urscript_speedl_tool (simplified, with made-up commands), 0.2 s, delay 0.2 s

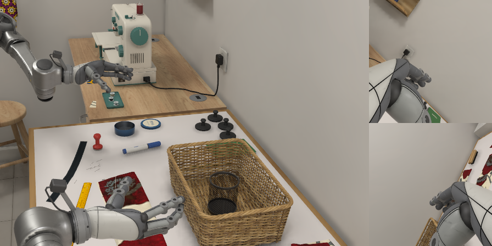R -45 555 802, 47 -5 88, 87 16 -46, 104, tips 9 -10 133, 25 112 135, 7 113 135, -11 113 131. L -191 569 1437, 88 21 -43, -46 12 -88, 104, tips 9 10 133, 25 -112 135, 7 -113 135, -11 -113 131. Camera 820, 2 45 89, 100 -4 0

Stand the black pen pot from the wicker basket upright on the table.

right: speedl(in_tool([0.000, 0.000, 0.000, 0.00, 0.00, 0.00]), a=5)
right: rq_move(0)
right: set_thumb([0.000, 0.000, 0.000])
right: set_index([0.000, 0.000, 0.000])
right: set_middle([0.000, 0.000, 0.000])
right: set_ring([0.000, 0.000, 0.000])
left: speedl(in_tool([0.027, 0.065, 0.194, -0.25, -0.33, 0.06]), a=5)
left: rq_move(0)
left: set_thumb([0.000, 0.000, 0.000])
left: set_index([0.000, 0.000, 0.000])
left: set_middle([0.000, 0.000, 0.000])
left: set_ring([0.000, 0.000, 0.000])
